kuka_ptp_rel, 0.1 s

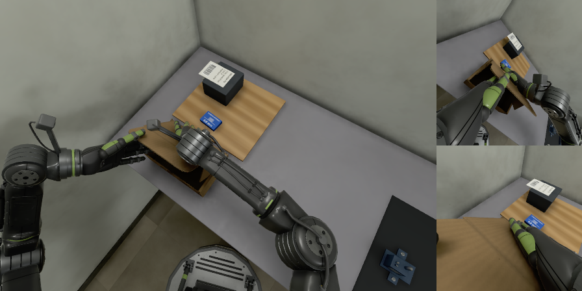R joints 79 -6 -75 62 62 -70 80, 538 196 95, -27 46 -84, 95 -1 -31, 28, tips 56 104 74, 26 144 97, 5 150 106, -18 145 98, -40 124 84. L joints 31 53 -2 114 95 -83 89, 442 208 234, -8 -96 -26, -79 -10 61, 30, tips 56 -103 74, 27 -143 97, 4 -154 102, -17 -145 98, -40 -124 85. Torso joints 366. Base. Camera 336 -18 710, 36 13 -92, 23 -97 -5

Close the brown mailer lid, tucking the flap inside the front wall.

R: PTP_REL {A1 -0.01, A2 0.00, A3 0.02, A4 -0.10, A5 0.04, A6 0.04, A7 -0.09}
L: PTP_REL {A1 -6.43, A2 -4.08, A3 4.67, A4 1.01, A5 -0.47, A6 3.76, A7 -7.29}
L: GRIP(29.4)
